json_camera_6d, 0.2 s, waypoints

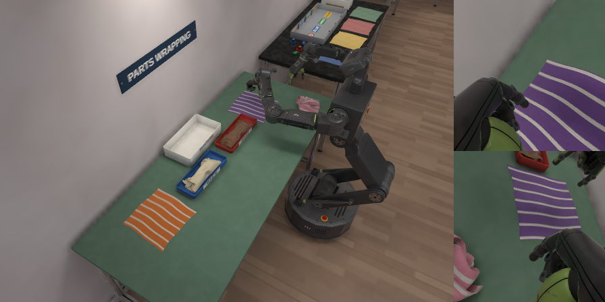R 468 -474 2182, 15 65 75, -90 40 -16, 53, tips 15 -2 124, 15 90 126, 6 43 75, -10 40 66, -22 39 60. L 185 -377 2105, 8 72 68, 56 53 -63, 55, tips 15 1 125, 15 -94 126, 6 -43 75, -10 -40 66, -21 -39 60. Base. Camera 1407, -1 -69 -73
{"right": {"position": [0.468, -0.474, 2.182], "rotation": [0.402, 0.649, -0.646, -0.903, 0.399, -0.161], "gripper": 0.053, "thumb": [0.015, -0.002, 0.124], "index": [0.015, 0.090, 0.126], "middle": [0.006, 0.043, 0.075], "ring": [-0.010, 0.040, 0.066], "little": [-0.022, 0.039, 0.060]}, "left": {"position": [0.185, -0.377, 2.105], "rotation": [0.821, -0.437, 0.367, 0.565, 0.533, -0.630], "gripper": 0.055, "thumb": [0.015, 0.001, 0.125], "index": [0.015, -0.094, 0.126], "middle": [0.006, -0.043, 0.075], "ring": [-0.010, -0.040, 0.066], "little": [-0.021, -0.039, 0.060]}, "base": [0.000, 0.000, 0.000]}

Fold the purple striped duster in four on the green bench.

{"right": {"position": [0.434, -0.469, 2.181], "rotation": [0.287, 0.652, -0.701, -0.949, 0.294, -0.115], "gripper": 0.040, "thumb": [0.015, 0.010, 0.124], "index": [0.015, 0.081, 0.125], "middle": [0.006, 0.043, 0.074], "ring": [-0.010, 0.041, 0.066], "little": [-0.021, 0.039, 0.060]}, "left": {"position": [0.180, -0.372, 2.103], "rotation": [0.789, -0.489, 0.372, 0.607, 0.527, -0.594], "gripper": 0.041, "thumb": [0.015, -0.010, 0.125], "index": [0.015, -0.083, 0.126], "middle": [0.006, -0.044, 0.075], "ring": [-0.010, -0.040, 0.066], "little": [-0.021, -0.039, 0.059]}, "base": [0.000, 0.000, 0.000]}
